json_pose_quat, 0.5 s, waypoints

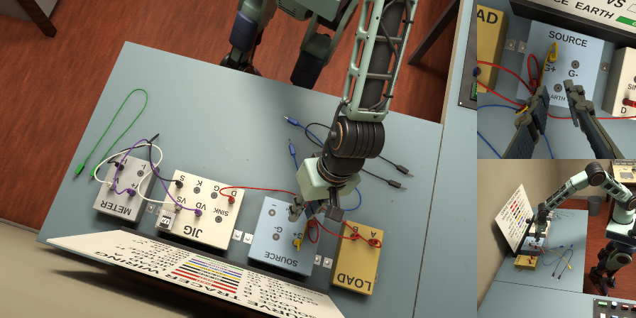R 539 366 927, 32 1 -95, 70 -68 23, 26. Base. Camera 729 342 1772, -23 -18 -95, -58 81 -1
{"arm": {"position": [0.539, 0.366, 0.927], "rotation": [0.059, 0.903, 0.397, 0.150], "gripper": 0.026}, "base": [0.000, 0.000, 0.000]}

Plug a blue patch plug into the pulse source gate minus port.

{"arm": {"position": [0.525, 0.349, 0.945], "rotation": [0.181, 0.815, 0.549, -0.037]}}
